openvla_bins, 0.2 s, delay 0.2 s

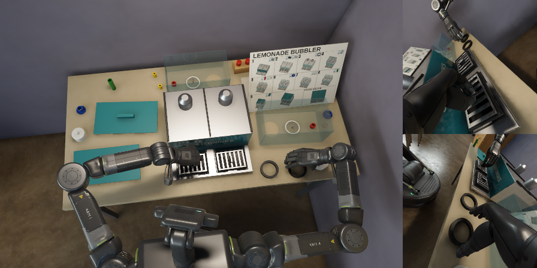R 424 142 1338, 0 37 93, -99 -13 5, 95, tips 15 -9 124, 21 101 126, 4 103 125, -13 103 122, -28 102 103. L -39 126 1326, 3 26 96, -99 12 0, 4, tips 15 -38 124, 20 -56 125, 4 -57 125, -12 -52 122, -28 -54 109. Base. Camera 1343, 1 -36 -93

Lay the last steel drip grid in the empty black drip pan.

128 128 128 128 128 128 254 128 128 128 128 128 128 128 128 128 128 128 128 128 128 128 128 128 129 128 128 128 0 128 128 128 128 128 128 128 128 128 128 128 128 128 128 128 128 128 128
